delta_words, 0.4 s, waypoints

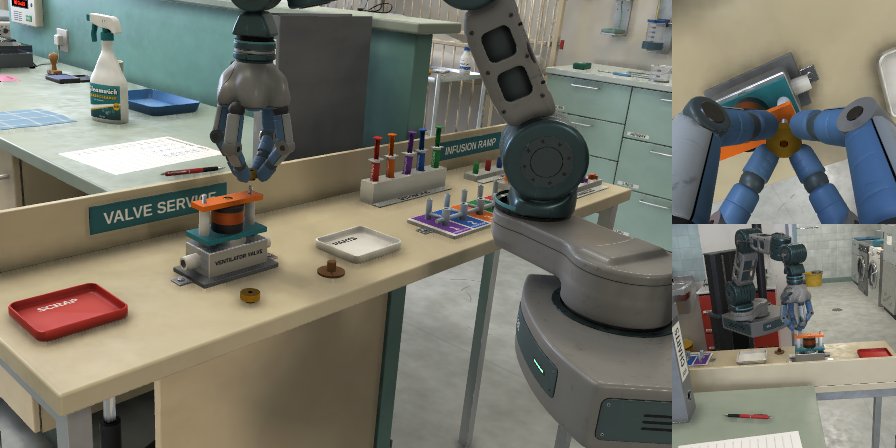R -109 287 1058, 0 100 0, 91 0 -40, 21, tips 0 -20 156, 20 0 156, 0 20 156, -20 0 156. Base. Camera 439, 2 33 94, 100 -6 0

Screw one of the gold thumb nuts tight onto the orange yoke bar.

R down 7 near 1 cw 1 close 15t500511494i481500490m500481490r519500491 B500500500
